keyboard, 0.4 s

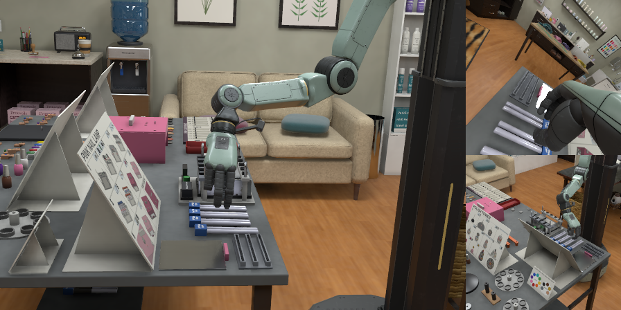R -6 493 1329, -6 100 1, -5 1 -100, 30, tips 19 31 148, 31 80 150, 8 81 149, -13 48 80. Base. Camera 577, 1 27 96, 100 -4 0

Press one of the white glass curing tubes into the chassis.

> a6 f29 s27 q8 x1
